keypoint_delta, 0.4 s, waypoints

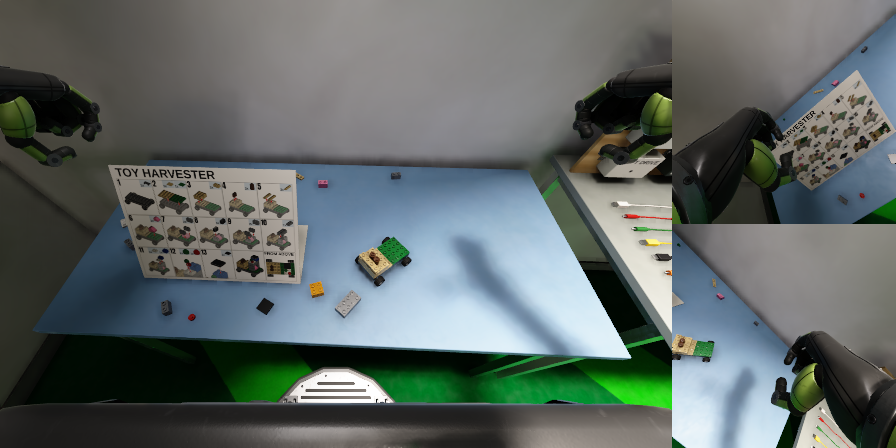R 359 241 308, -1 100 0, -17 -1 98, 11, tips 18 28 107, 18 66 108, 7 43 74, -10 40 66, -22 39 59. L -360 243 309, 1 100 0, -17 0 -98, 12, tips 17 -28 106, 17 -66 107, 6 -44 74, -10 -40 66, -21 -39 59. Base. Head 0 54. Camera 1416, 0 81 59, 100 0 0

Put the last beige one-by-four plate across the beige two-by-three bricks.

R496502509502500499502501499t500501499i500500500m500500499r500500499l500500500 L497504510500501497500501497t500500500i500500500m500500500r500500500l500500500 B582545589
